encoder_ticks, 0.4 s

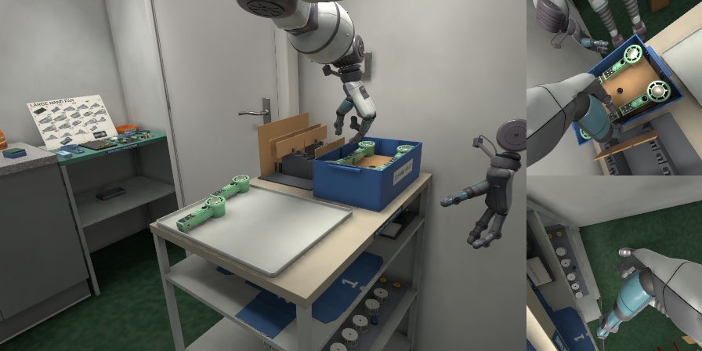R joints -17 13 -5 137 26 -97 142, 301 -121 788, 39 72 -57, -41 -42 -81, 119, tips 21 -14 152, 30 130 154, 6 130 155. L joints 108 20 -109 94 103 -65 -95, 652 -61 989, 48 2 -88, 83 30 47, 17, tips 22 -32 153, 23 -85 155, 8 -55 92. Torso joints 540. Base. Camera -59 763 1237, 78 -54 -33, -58 -81 -7
1852,2197,1987,3608,2347,950,3661,119,21,-14,152,30,130,154,6,130,155,3272,2271,805,3114,3220,1305,964,17,22,-32,153,23,-85,155,8,-55,92,540,0,0,2048

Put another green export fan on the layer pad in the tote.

1852,2197,1986,3608,2346,949,3662,119,21,-14,152,30,130,154,6,130,155,3269,2381,815,3106,3286,1238,838,17,22,-32,153,23,-85,155,8,-55,93,540,0,0,2048
